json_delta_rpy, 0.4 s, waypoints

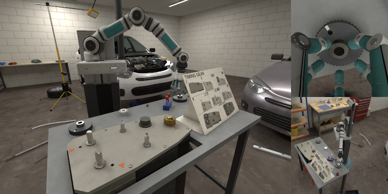R 173 616 69, 0 0 -100, -77 -64 0, 57, tips 0 -37 146, 35 -11 146, 22 30 146, -21 30 147, -35 -12 146. Base. Camera 1139 197 385, -93 14 -33, 16 99 -2

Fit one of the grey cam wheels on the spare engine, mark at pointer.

{"arm": {"position": {"x": 0.4, "y": -0.1, "z": -9.8}, "rotation": {"roll": 0.1, "pitch": 0.0, "yaw": -0.1}, "grip": 0.31, "thumb": {"thumb_x": 0.0, "thumb_y": 4.0, "thumb_z": 0.0}, "index": {"index_x": -4.0, "index_y": 1.0, "index_z": 0.0}, "middle": {"middle_x": -3.0, "middle_y": -4.0, "middle_z": 0.0}, "ring": {"ring_x": 3.0, "ring_y": -4.0, "ring_z": 0.0}, "little": {"little_x": 4.0, "little_y": 1.0, "little_z": 0.0}}, "base": {"forward": 0.0, "left": 0.1, "turn_left": 0.0}}
